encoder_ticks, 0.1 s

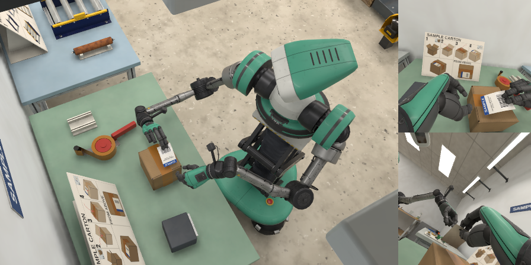R joints 23 38 6 77 -38 81 96, 514 -284 185, 32 89 -31, 11 29 95, 0, tips 15 45 123, 24 56 125, 6 56 125, -10 43 56, -22 42 51. L joints 61 11 -49 97 40 -65 70, 549 -147 203, -6 -71 -70, -99 10 -1, 9, tips 15 -29 125, 15 -64 125, 6 -43 74, -10 -40 66, -21 -39 60. Torso joints 223. Base. Camera 1021 292 1577, -41 -32 -86, -67 74 5
2310,2480,2121,2928,1621,2970,3139,0,15,45,123,24,56,125,6,56,125,-10,43,56,-22,42,51,2745,2177,1494,3150,2509,1311,2850,9,15,-29,125,15,-64,125,6,-43,74,-10,-40,66,-21,-39,60,223,0,0,2048

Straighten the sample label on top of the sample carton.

2313,2473,2111,2903,1619,2986,3117,0,15,53,120,23,51,123,6,52,123,-10,43,56,-22,42,51,2769,2118,1457,3086,2490,1332,2856,9,15,-29,125,15,-64,125,6,-43,74,-10,-41,66,-22,-39,60,223,0,0,2048
